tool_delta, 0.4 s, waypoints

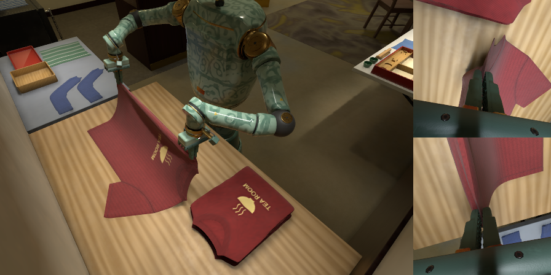R -450 723 1076, -10 99 -9, -77 -13 -62, 5. L -50 724 585, -9 99 -8, -77 -12 -62, 4. Base. Camera 949, 0 73 68, 100 0 0

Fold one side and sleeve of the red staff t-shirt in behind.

R499461533493500500502 L500461532493500500496 B500500500
